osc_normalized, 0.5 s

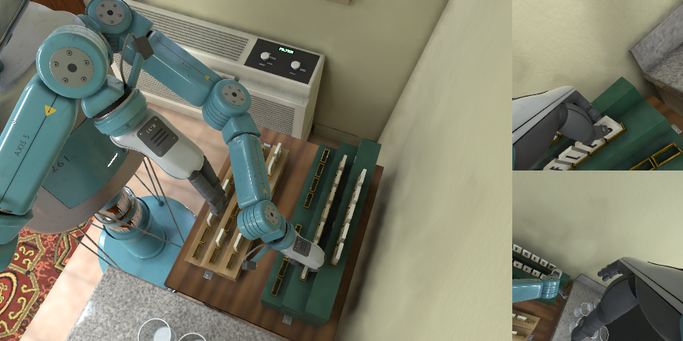R 466 38 636, 0 0 -100, 100 0 0, 96, tips 15 -12 123, 21 106 124, 4 106 125. L 653 144 208, 9 4 -99, -94 -32 -10, 0, tips 15 -37 124, 17 -55 125, 7 -44 63. Base. Camera 699 -92 1148, -28 35 -89, 80 60 -2

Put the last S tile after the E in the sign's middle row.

[0.000, 0.000, 0.000, 0.000, 0.000, 0.000, -1.00, 0.000, 0.000, 0.000, 0.000, 0.000, 0.000, 0.000, 0.000, 0.000, 0.001, 0.000, -0.041, 0.000, 0.000, 0.000, 0.99, 0.000, 0.000, 0.000, 0.000, 0.000, 0.000, 0.000, 0.000, 0.000, 0.000, 0.000, 0.000]
